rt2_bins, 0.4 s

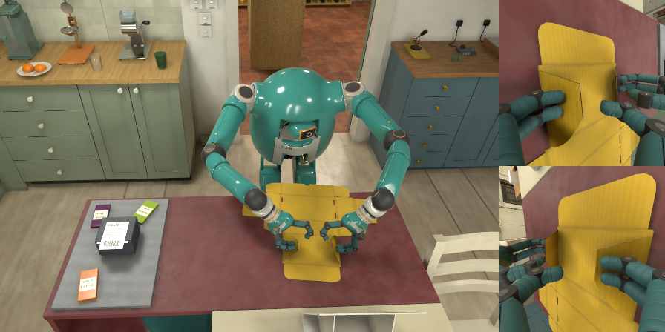R 666 -56 51, 18 67 -72, 1 -74 -68, 45, tips 0 -31 129, 12 30 131, -12 31 131. L 677 41 48, 12 -63 -76, -23 -77 60, 45, tips 0 31 129, 12 -30 131, -12 -32 132. Base. Camera 1515 -277 1113, -76 4 -64, 5 100 0

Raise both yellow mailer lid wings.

0 128 134 117 133 117 129 166 128 128 128 128 128 128 128 128 128 125 111 122 107 115 122 167 128 128 128 128 128 128 128 130 127 128 128 128
